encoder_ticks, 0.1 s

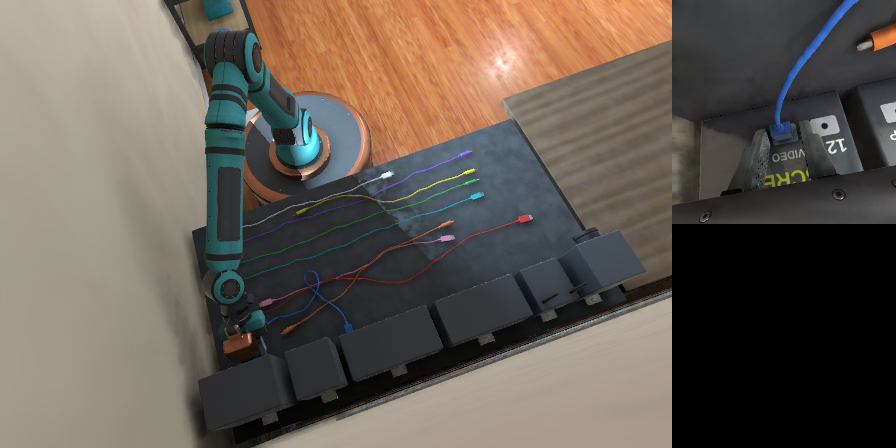R joints 3 15 101 47 24 -61, 931 20 50, 71 26 -65, -35 94 0, 32. Camera 1003 341 1133, -38 -11 -92, -3 99 -11
2083,2219,3200,2587,2321,1356,32

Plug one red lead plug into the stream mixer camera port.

2084,2214,3200,2581,2326,1362,32
